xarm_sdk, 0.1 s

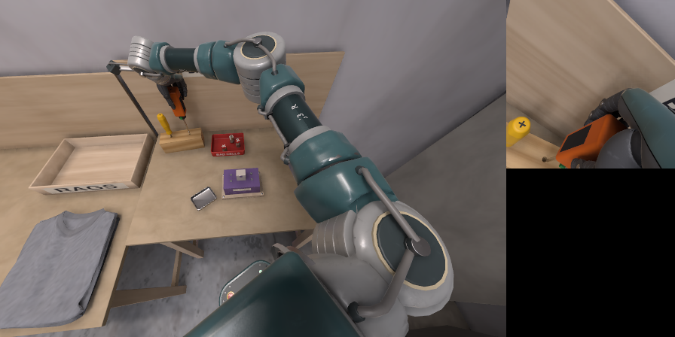R 763 -121 250, 0 0 -100, 89 -46 0, 36, tips 17 21 124, 20 72 125, 4 72 125, -12 71 122, -28 68 109. Base. Head -35 56. Camera 116 -43 650, 46 -32 -83, -57 -82 0
arm.set_servo_cartesian([762.8, -121.0, 250.1, -179.9, -0.2, 62.5])
arm.set_gripper_position(314)
arm.move_thumb(16.9, 21.4, 124.4)
arm.move_index(20.2, 72.1, 125.2)
arm.move_middle(4.1, 71.7, 125.4)
arm.move_ring(-12.5, 70.6, 121.9)
arm.move_little(-28.0, 67.8, 109.3)
base.move(0.0, 0.0, 0.0)
head.move(-34.6, 56.1)

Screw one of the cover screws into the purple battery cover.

arm.set_servo_cartesian([730.6, -131.3, 271.7, -179.8, -0.3, 55.4])
arm.set_gripper_position(184)
arm.move_thumb(19.3, 63.0, 107.2)
arm.move_index(20.0, 47.0, 117.3)
arm.move_middle(4.3, 58.1, 121.1)
arm.move_ring(-12.1, 64.6, 120.4)
arm.move_little(-27.9, 67.6, 109.3)
head.move(-34.5, 56.1)
